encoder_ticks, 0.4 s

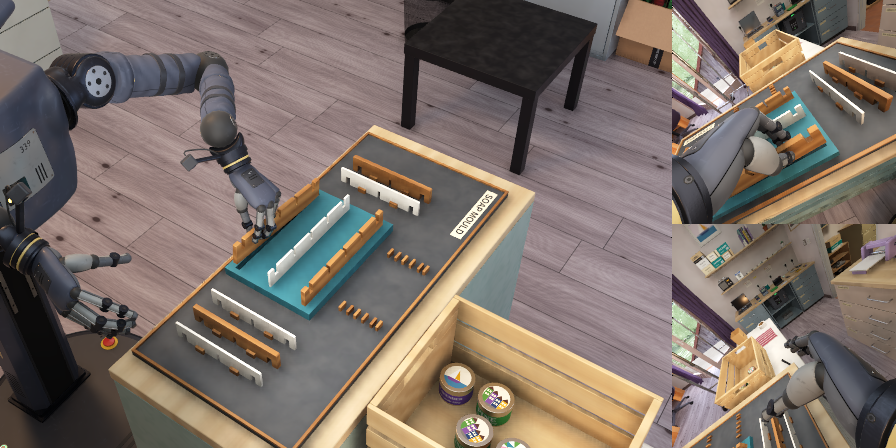R joints 76 55 -57 140 -145 87 -35, 516 -139 325, 63 66 -41, 71 -71 -6, 96, tips 15 -12 123, 21 106 124, 4 106 125, -13 107 122, -28 104 102. L joints 19 65 -23 133 48 -67 49, 459 241 83, 7 -19 -98, -99 10 -9, 5, tips 16 -36 124, 24 -55 126, 7 -55 125, -10 -43 56, -22 -42 51. Torso joints 684. Camera 1234 -667 1273, -38 60 -70, 85 53 -1
2916,2670,1402,3641,404,3041,1649,96,15,-12,123,21,106,124,4,106,125,-13,107,122,-28,104,102,2263,2793,1785,3565,2593,1283,2608,5,16,-36,124,24,-55,126,7,-55,125,-10,-43,56,-22,-42,51,684

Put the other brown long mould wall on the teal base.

2916,2670,1401,3641,404,3041,1649,96,15,-12,123,21,106,124,4,106,125,-13,107,122,-28,104,102,2254,2797,1785,3562,2591,1298,2598,0,15,-55,117,22,-43,121,5,-48,122,-10,-44,55,-21,-41,51,684
